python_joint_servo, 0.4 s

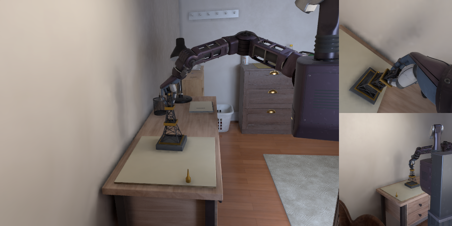R joints 114 36 -116 88 -95 53 -134, 620 -115 216, -5 -1 -100, 98 17 -6, 17, tips 13 24 105, 20 54 105, 5 54 105, -9 36 47, -18 35 43. Torso joints 614. Base. Camera 176 865 529, 39 -86 -32, -92 -40 -5
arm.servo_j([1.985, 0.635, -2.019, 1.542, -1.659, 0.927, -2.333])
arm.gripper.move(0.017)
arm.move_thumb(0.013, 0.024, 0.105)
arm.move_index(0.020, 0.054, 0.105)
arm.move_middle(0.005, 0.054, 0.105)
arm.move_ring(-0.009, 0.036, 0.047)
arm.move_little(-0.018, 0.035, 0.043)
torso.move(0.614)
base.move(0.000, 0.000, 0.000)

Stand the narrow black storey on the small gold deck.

arm.servo_j([1.982, 0.637, -2.020, 1.542, -1.660, 0.924, -2.334])
arm.gripper.move(0.024)
arm.move_thumb(0.013, 0.019, 0.105)
arm.move_index(0.020, 0.058, 0.105)
arm.move_middle(0.006, 0.058, 0.105)
